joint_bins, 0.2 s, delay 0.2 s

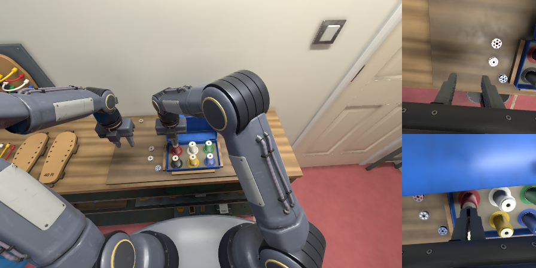R joints -44 57 -16 79 -4 56 37, 474 76 100, 0 0 -100, -1 -100 0, 4. L joints 6 23 5 104 -27 55 14, 443 259 144, 0 0 -100, 0 -100 0, 40. Torso joints 551. Base. Head -4 53. Camera 47 -4 716, 59 -4 -80, -7 -100 0

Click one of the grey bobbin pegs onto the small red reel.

129 131 128 128 128 125 128 0 128 129 128 127 128 128 128 94 128 128 128 128 128 128
